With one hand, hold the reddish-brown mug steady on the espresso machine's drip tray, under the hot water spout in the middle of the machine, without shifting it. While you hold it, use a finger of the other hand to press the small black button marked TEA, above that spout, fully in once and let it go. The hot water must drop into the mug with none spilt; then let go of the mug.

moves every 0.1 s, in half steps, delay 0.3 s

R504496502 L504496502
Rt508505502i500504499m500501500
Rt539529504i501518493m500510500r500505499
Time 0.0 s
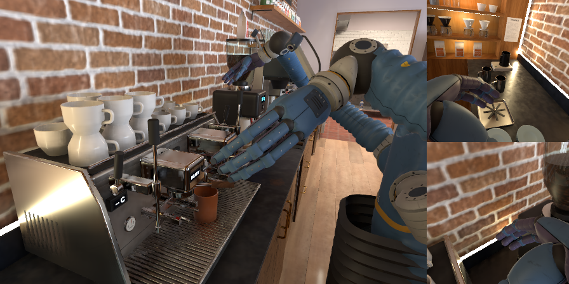C518 R518523535430568475475509596116t515473639i523611642m506611642r489611637e630536613 L510534352428565525532500595116t515527639i523389642m506389642r489389637e626552276

Rt567567490i502529487m499533495r498520496
R502498502t561599465i503539475m499541490r495534489
Rt515609446i502524483m498541482r493539480
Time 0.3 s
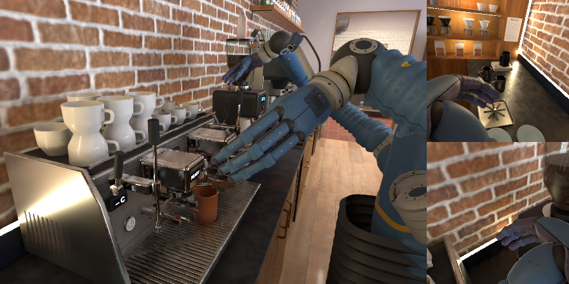C518 R518523535431568475475509596116t517474639i523612642m506611642r489611637e630536613 L510534352428565525532500595116t515527639i523389642m506389642r489389637e626552276

Rt481578457i501512490m499526483r495524484
Ri501508492m499512489r498512490
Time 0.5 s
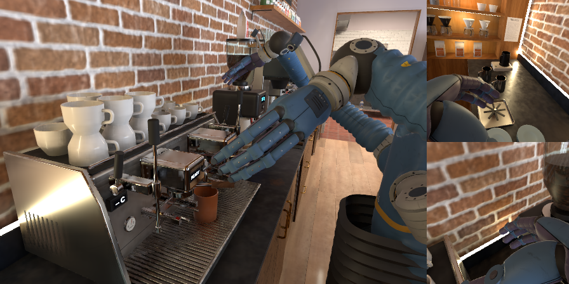C518 R518523535431568475475509596116t543490643i524623638m506618642r489615637e630536613 L510534352428565525532500595116t515527639i523389642m506389642r489389637e626552275

Rt488510496i501505496m500501498r499505495
Rt492498507i502492507m500460523r500488510
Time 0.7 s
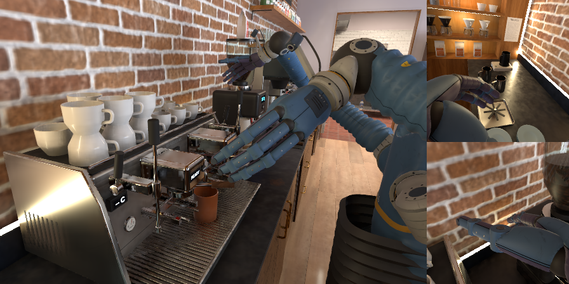C518 R518523535431568475475509596076t593559618i526649622m505650635r486641630e630536613 L510534352428565525532500595116t515527639i523389642m506389642r489389637e626552276

Rt488488515i503477519m500391515r504430527
Rt479481518i503473521m501370459r508378493
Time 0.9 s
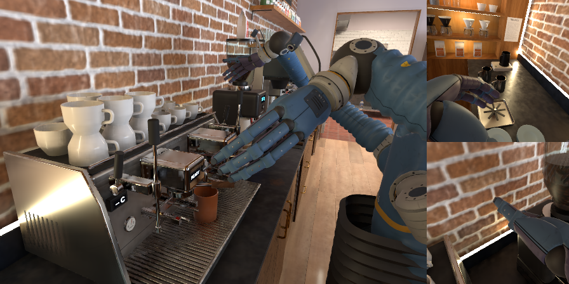C518 R518523535430568475475509596033t571615586i526656616m504668622r482658617e630536613 L510534352428565525532500595116t515527639i523389642m506389642r489389637e626552276

Rt475480512i501473517m502414423r508391439
Rt481486506i500482510m501475437r504447423
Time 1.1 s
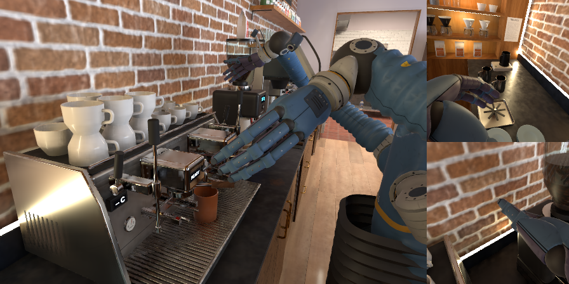C518 R518523535431568475475509596027t567615588i527656616m504658630r482657618e630536613 L510534352428565525532500595116t515527639i523389642m506389642r489389637e626552276

R504496502t491493502i499489505
Rt496496501m500501494
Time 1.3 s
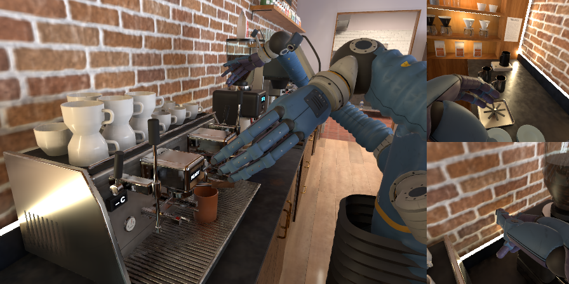C518 R518523535431568475475509596000t555605601i530637632m505555632r487581640e630536613 L510534352428565525532500595116t515527639i523389642m506389642r489389637e626552276

Rm500501498r500501496
R504492483504496500500t498499500 L500506504500508502500t500497501i500504500m500504500r500504500
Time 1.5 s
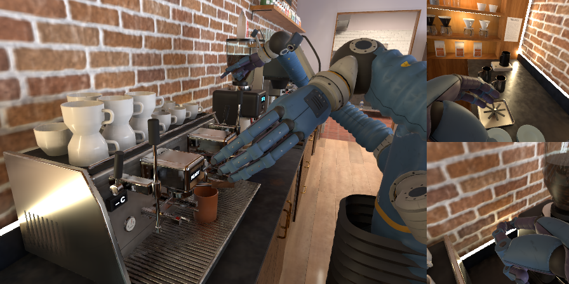C518 R518523535431568475475509596000t539594606i530622640m506529574r491526576e630536613 L510534352428565525532500595116t515527639i523389642m506389642r489389637e626552276

R505484455512490499500 L497520510500520504500t500494502i500504501m500502500
R505478427518486496500 L496532517501532506500t500499500i500501500r500501500
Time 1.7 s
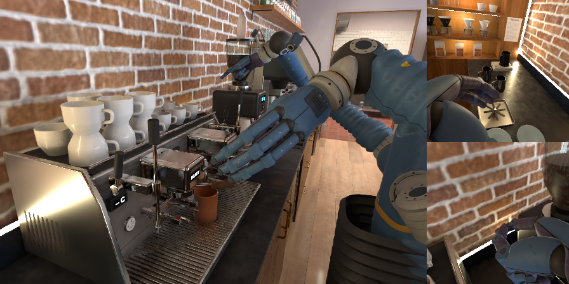C518 R518523535431568475475509596000t537591607i529619642m506530569r491528563e630536613 L510534352428565525532500595116t515527639i523389642m506389642r489389637e626552276

R508476410522484495500 L494540519501538506500t500497501i500502500m500501500r500501500
R507478407522482495500 L494542521503540506500t500502500i500500499
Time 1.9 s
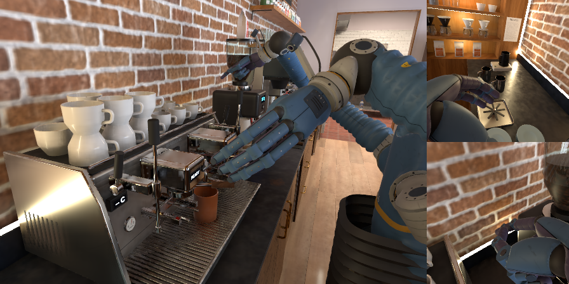C518 R518523534431568475474509596000t535590607i529618642m506531568r491528562e629535613 L510535353428564526534500594116t515526639i523390642m506390642r489389637e627554275

R508482410524480495500 L495542525503540506500r500501500
R508488412524480495500 L497544527503540506500
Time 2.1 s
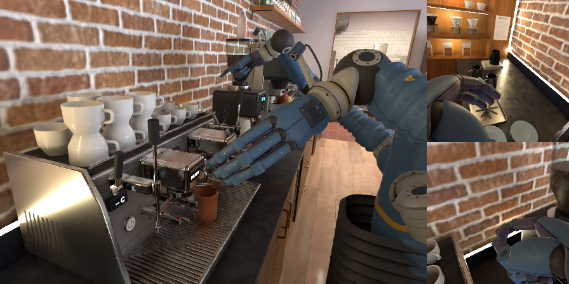C518 R519521526433570476469503595000t535590607i529618642m506531568r491528561e626532609 L509539355430563534544500590115t515522640i523392643m506392642r489392637e628559273

R508494410524480495500 L497546527505540505500
R507498407524480495500 L497548527506540503500
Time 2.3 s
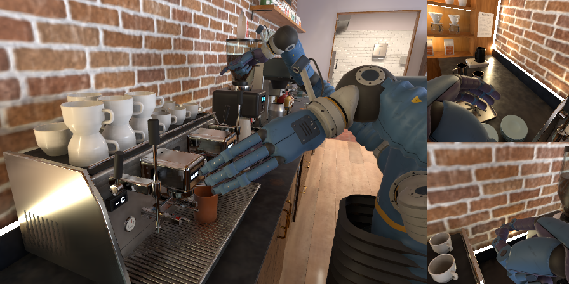C518 R519519516436574478463496593000t535590607i529618642m506531568r491528561e623527603 L508543357435561544557501583115t515523640i523393642m506392642r489392637e632564272

R507502405526480495500 L497548525506540503500
R507510407525480493500 L497550527506540503500
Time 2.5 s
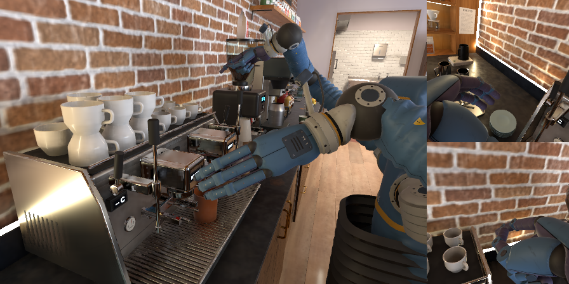C518 R520518507439577480457488589000t535590607i529618642m506531568r491528561e620523598 L508548360441560554568501573116t515524640i523393642m506393642r489392637e636568271

R507516409523482493500 L499552528508540503500
R508522410524482495500 L502556532510540501500
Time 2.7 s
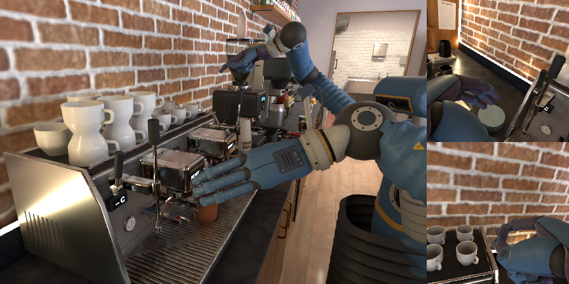C518 R520518497442579483450482585000t535590607i529618642m506531568r491528561e616519591 L508554364448558563578501563116t515524640i523392642m506393642r489392637e639571270

R508526412524482495500 L502558534510538501500
R508532414523482493500e487458427 L504562536512538501500
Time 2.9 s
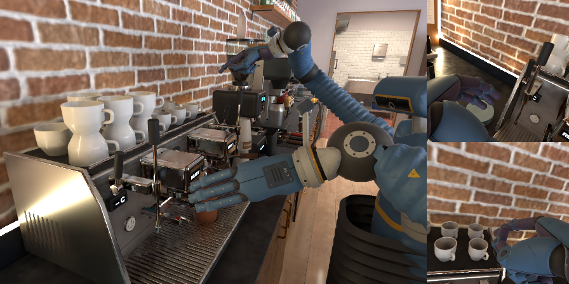C518 R521519490444582486445477580000t535590607i529618642m506531568r491528561e613516585 L508558366455557569584501554116t515524640i523392642m506393642r489392637e641574270

R506538417523484493500e497450424 L507568539516538500500
R509540418523484493500e487464425 L509574543520534500500
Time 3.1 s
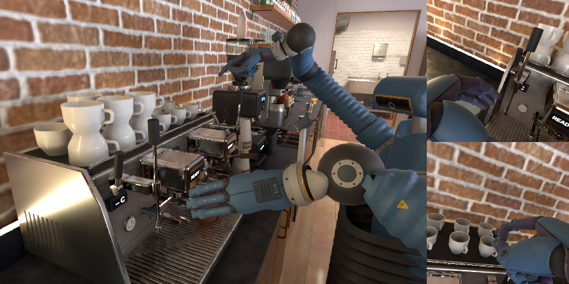C518 R521522478447585490438470573000t535590607i529618642m506531568r491528561e610513578 L508566370468553578593499538116t515524640i523392642m506393642r489392637e642576270

R507548421521486493500 L512584549524530499500
R505552425519486494500 L514590555528522501500
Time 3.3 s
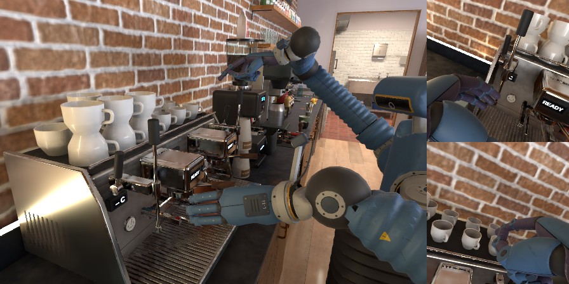C518 R522525471449586494434466567000t535590607i529618642m506531568r491528561e608510571 L508570373476551583596499528116t515524640i523392642m506393642r490392637e641580269

R505554427519488494500 L517592560534512502500
R508554429519488494500 L517584556537500504500
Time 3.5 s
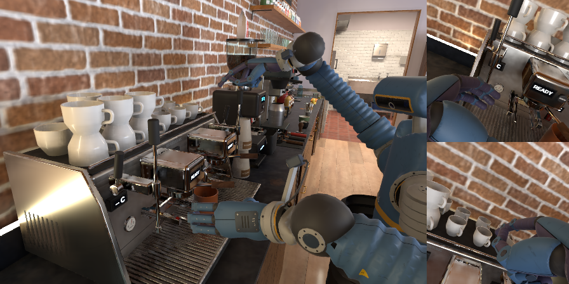C518 R523531460452588500429462558000t535590607i529618642m506531568r491528561e608505563 L510580379491544589599497512116t515524640i523392642m506393642r489392637e639585269

R508556429517490494500 L514572551535488506500
R507552437515490492500e477498424 L511554541529482505500
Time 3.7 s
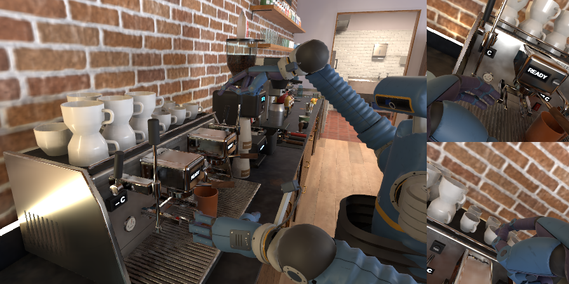C518 R523535454454589503426460554000t535590607i529618642m506531568r491528561e605504557 L511587383498537593600496504116t515524640i523392642m506393642r489392637e637590269

R506542447511492495500e496480428 L508536531523482505500
R504524467506496497500e506478447 L504518520515486504500
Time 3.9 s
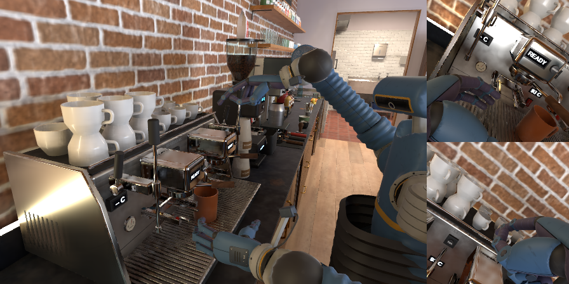C518 R523543445456590509422458546000t535590607i529618642m506531568r491528561e602504549 L513598391499521598600498501116t515524640i523392642m506393642r489392637e636596269

R505506487
L502500504
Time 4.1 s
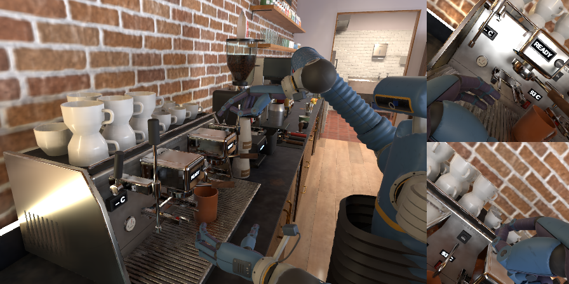C518 R523549438459590513419457540000t535590607i529618642m506531568r491528561e599504542 L513604395493510599600499507116t515524640i523392642m506393642r489392637e636600269

R502496504500500500500
hold
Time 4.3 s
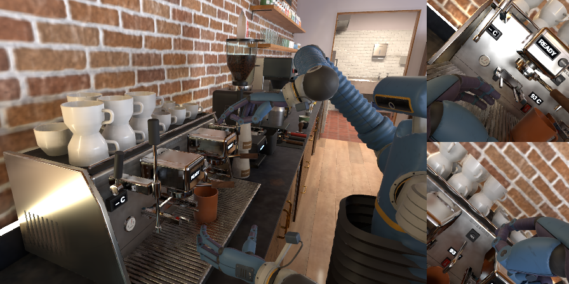C518 R524552434459590515418457538000t535590607i529618642m506531568r491528561e601501537 L513606397487504599599500513116t515524640i523392642m506393642r489392637e636602269

hold
L504494500
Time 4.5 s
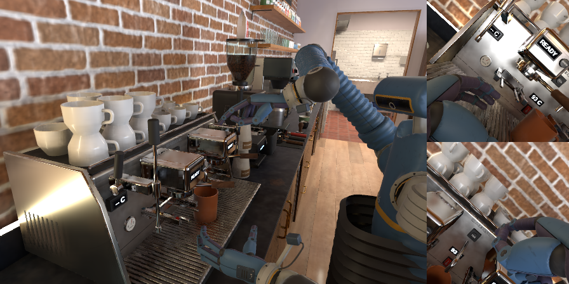C518 R524553434460590515418457538000t535590607i529618642m506531568r491528561e601501537 L513607397487503599599500513116t515524640i523392642m506393642r489392637e636602269

R504494502 L504492502
R506492501 L504490504
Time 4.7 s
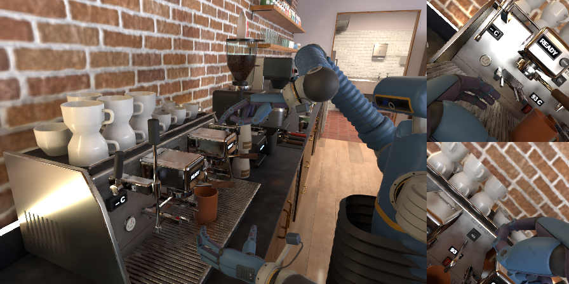C518 R524553434460590515418457538000t535590607i529618642m506531568r491528561e601501536 L513607398487504599599500513116t515524640i523392642m506393642r489392637e635602269

hold
hold
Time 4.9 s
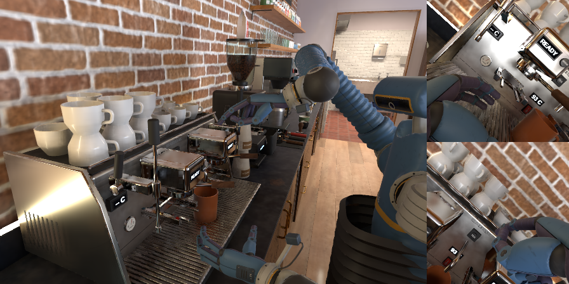C518 R524553434460590515418457538000t535590607i529618642m506531568r491528561e601500536 L513607397487504599599500513116t515524640i523392642m506393642r489392637e636602269

hold
L502498518500496500500
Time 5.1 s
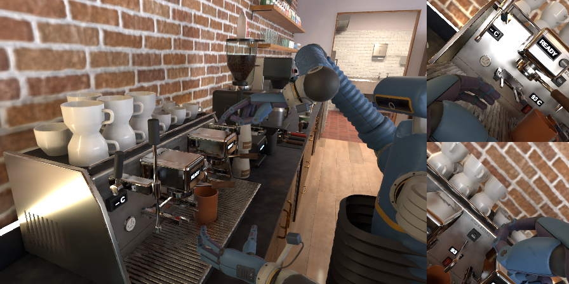C518 R524552434460590515418457538000t535590607i529618642m506531568r491528561e601500536 L513607397487504599599500513116t515524640i523392642m506393642r489392637e636601269

L502504534500492500500
L499506544498492500500e450442502
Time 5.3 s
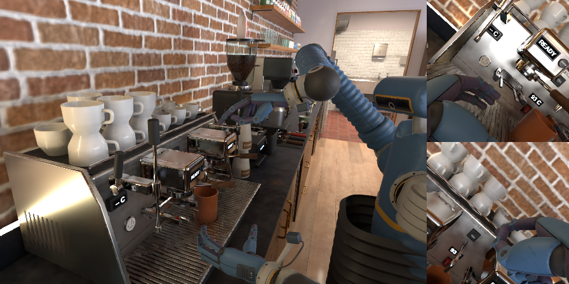C518 R524552434460590515418457538000t535590607i529618642m506531568r491528561e601500536 L513606398487504599599500513116t515524640i523392642m506393642r489392637e636601269

L491506545498492500500e438456507
L486504548500494500500e429464510
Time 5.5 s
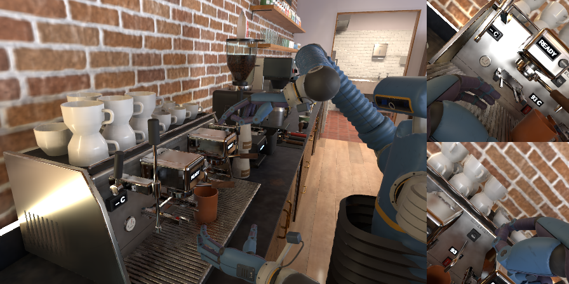C518 R524552434460590515418457538000t535590607i529618642m506531568r491528561e601500536 L513606398486503599599500514116t515524640i523392642m506393642r489392637e634598269

L480502549500494500500e425476513
L477502547500494500500
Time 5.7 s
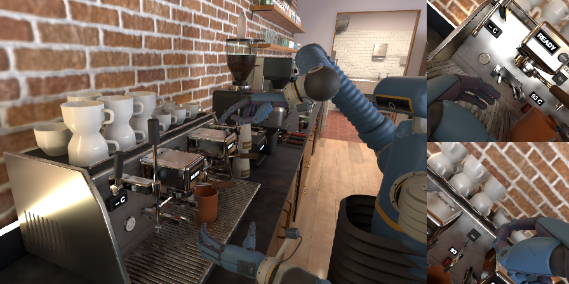C518 R524552434460590515418457538000t535590607i529618642m506531568r491528561e601500536 L513608403483504598599500517116t515524640i523392642m506393642r489392637e629591269

L477502547
L475502545500496500500
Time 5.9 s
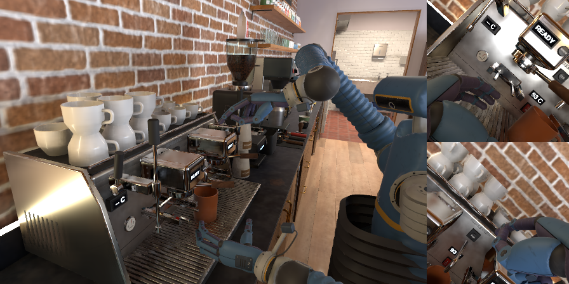C518 R524552434460590515418457538000t535590607i529618642m506531568r491528561e601500536 L511608406481504598598500519116t515524640i523392642m506393642r489392637e622586270

L475502545498496500500
L480500537498496500500
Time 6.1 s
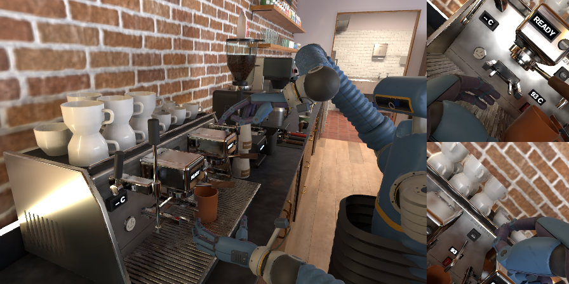C518 R524552434460590515418457538000t535590607i529618642m506531568r491528561e601500536 L508610412479504598598500521116t515524640i523392642m506393642r489392637e614585272

L490496521
hold
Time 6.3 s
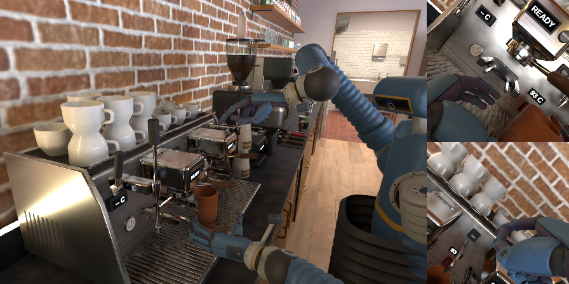C518 R524552434460590515418457538000t535590607i529618642m506531568r491528561e601500536 L505610417478504597597500523116t515524640i523392642m506393642r489392637e607585273

hold
L504496502
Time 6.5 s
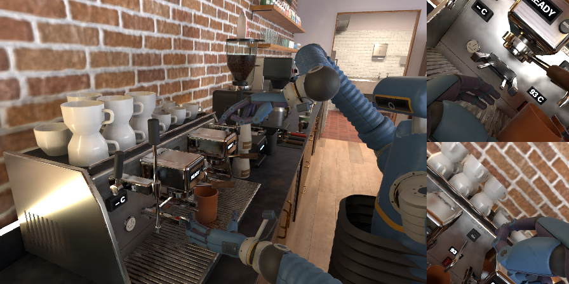C518 R524552434460590515418457538000t535590607i529618642m506531568r491528561e601500536 L503611420477505597597500523116t515524640i523392642m506393642r489392637e601586275

hold
hold
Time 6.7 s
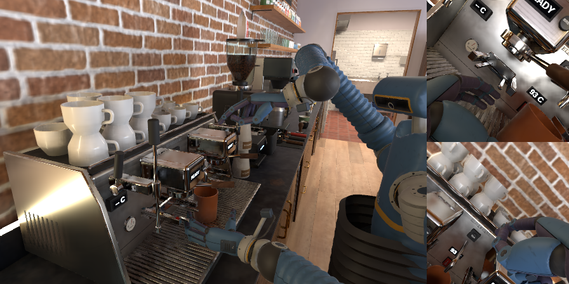C518 R524552434460590515418457538000t535590607i529618642m506531568r491528561e601500536 L502611422476505597597500524116t515524640i523392642m506393642r489392637e600586276

R485526508 L494498535t500497501i500505500m500503500r500503500
R465554514 L486498566t500496501i500506500m500505500r500505500
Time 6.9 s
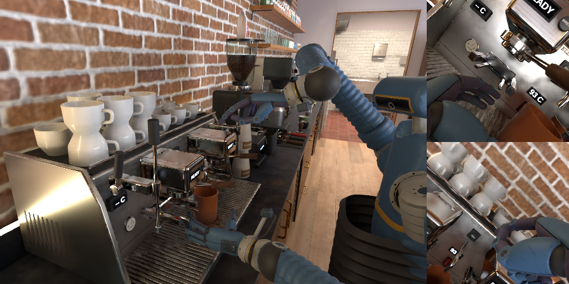C518 R524552434460590515418457538000t535590607i529618642m506531568r491528561e601500536 L502611422476505597597500524116t515524640i523392642m506393642r489392637e600586276

R452572518 L481500577t500496501i500506500m500505500r500505500
R450568518 L485500564t500494500i500506500m500505500r500505500
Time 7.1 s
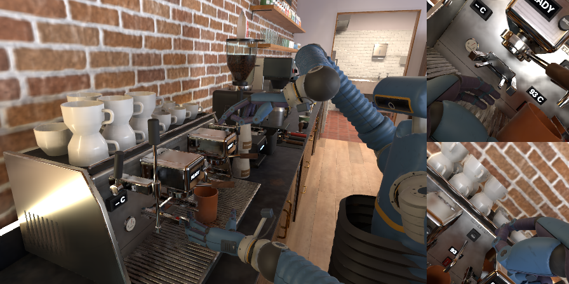C518 R524552434460590515418457538000t535590607i529618642m506531568r491528561e601500536 L502611422476505597597500524116t515524640i523392642m506393642r489392637e600586276

R454560518e447566508 L493496543t500495500i500506500m500505500r500505500
R458552517e443574513 L499494526t500495500i500506501m500505500r500505500
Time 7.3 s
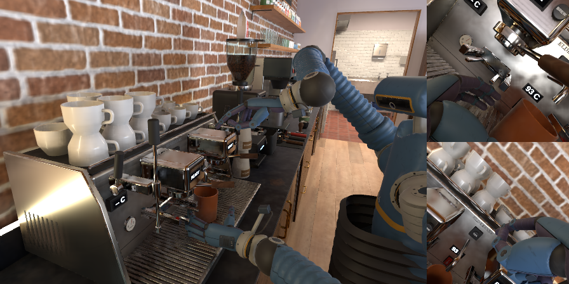C518 R521558435460590515418457538000t535590607i529618642m506531568r491528561e599503537 L501611428476505597597500524110t515521641i523397642m506395642r490395637e592589278

R456544517e455562507 Lt499496502i500506500m500505500r500505500
R457534515e460558505 L503494506t500495500i500506500m500505500r500505500
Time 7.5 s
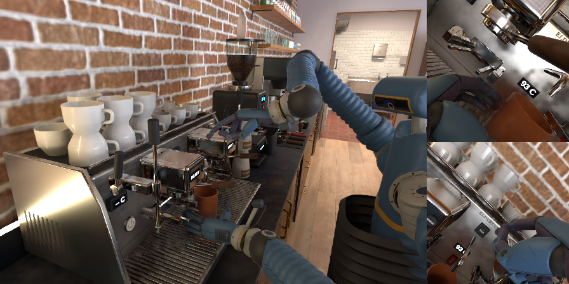C518 R516564436460590515418457538000t535590607i529618642m506531568r491528561e595507537 L499612434476505597597500524106t515520641i523399642m506398642r490398637e585592282

R463526514e459566509 Li500505500m500505500r500505500
R469518514e468552506 L502496502t500496499i500506500m500505500r500505500
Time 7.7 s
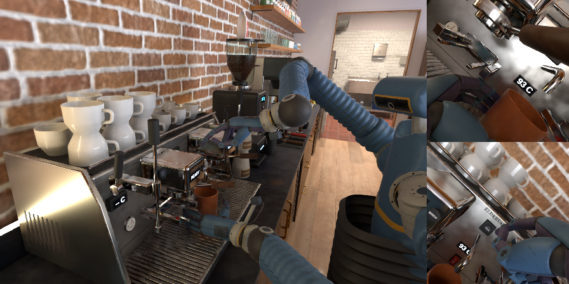C518 R510572438460590515418457538000t535590607i529618642m506531568r491528561e589515539 L498612438476505597597500524097t515515641i523404642m506402642r490402637e582593283

R475508511 Lt500497500i500505500m500505500r500505500
R483502508 Li500500501m500505500r500505500
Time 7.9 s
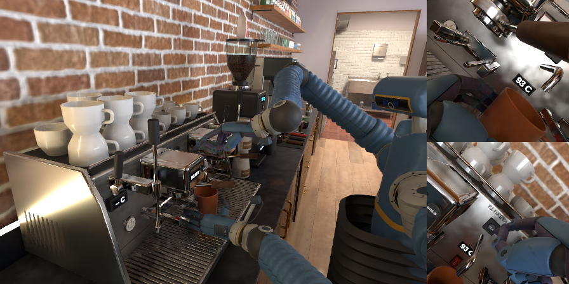C518 R505576440460590515418457538000t535590607i529618642m506531568r491528561e586520540 L498611438476505597597500524090t515512642i523408642m506405642r490405637e581593284

R493500505 Li500499500m500505500r500505500
Lt500495499m500505500r500505500
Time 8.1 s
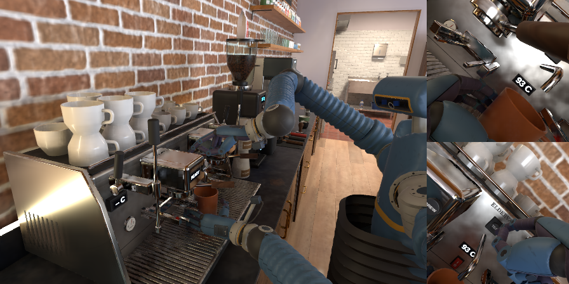C518 R501578441460591515418458538000t535590607i529618642m506531568r491528561e583525542 L498612438476505597597500524084t515509641i523411642m506408642r490408637e581593284

L502496502t500497502i500502500m500501500r500501500
Lt500491504i500506500m500502499
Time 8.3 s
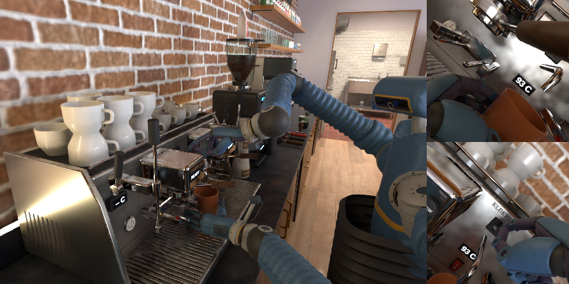C518 R499579442460590515418457538000t535590607i529618642m506531568r491528561e582526542 L498612438476505597597500524083t515510643i523412642m506412642r490411637e581593284

Lt500485505i499509499m500504499r500502500
R496498504 Lt500485504i499509499m500505499r500503500
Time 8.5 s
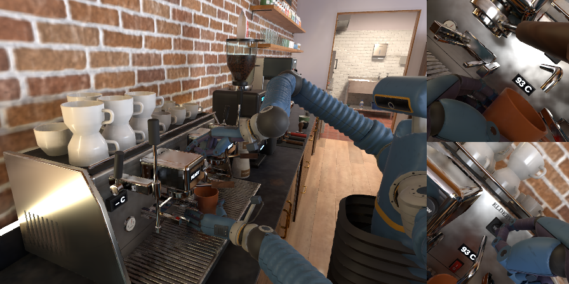C518 R498579442460590515418457538000t535590607i529618642m506531568r491528561e582526542 L498612438476505597597500524083t515510642i523412642m506412642r490412638e581593284

R485500508 Lt500487502i499509499m500506499
R477500511 Lr500504500
R479498511e484528500
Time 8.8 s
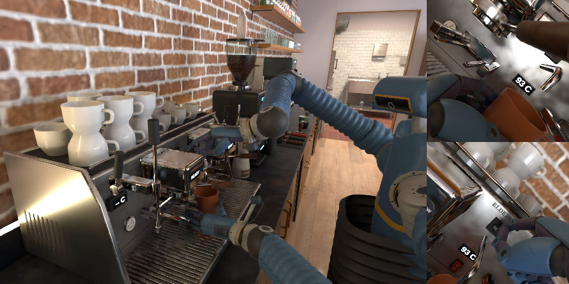C518 R498579442460590515418457538000t535590607i529618642m506531568r491528561e582526542 L498612438476505597597500524079t515507643i523413642m506412642r490411638e581593284

R485496510e480538504
R489496507e480538502
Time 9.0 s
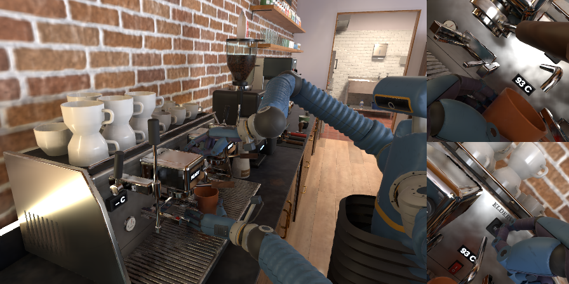C518 R496580443460590515418457538000t535590607i529618642m506531568r491528561e582527542 L498612438476505597597500524078t515506643i523413642m506413642r490412638e581593284

R495496507e486528500
R496496504i501505498
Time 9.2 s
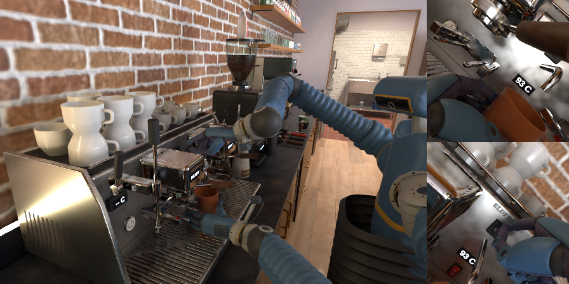C518 R494580444460590515418457538000t535590607i529618642m506531568r491528561e581529543 L498611438476505597597500524079t515507643i523413642m506413642r490412638e581593284

hold
Ri501508497
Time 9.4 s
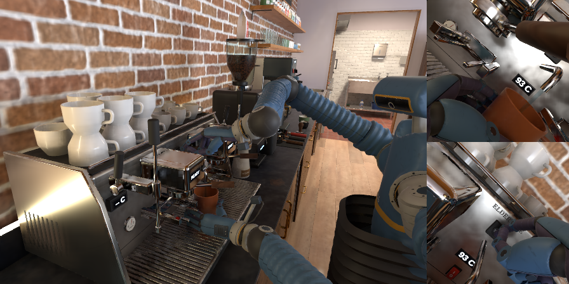C518 R493579444459590515418457537000t535590607i529613644m506531568r491528561e580532544 L498611438476505597597500524079t515507643i523413642m506413642r490412638e581593284

Ri501509497
R504498502i502510496
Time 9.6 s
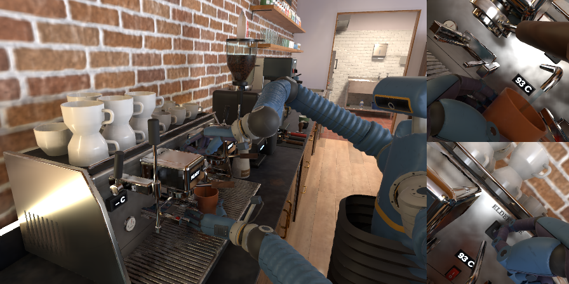C518 R492579444459590515418457537000t535590607i529612644m506531568r491528561e579533544 L498611438476505597597500524079t515507643i523413642m506413642r490412638e581593284

R523496493i502511496
R545492485i502511496
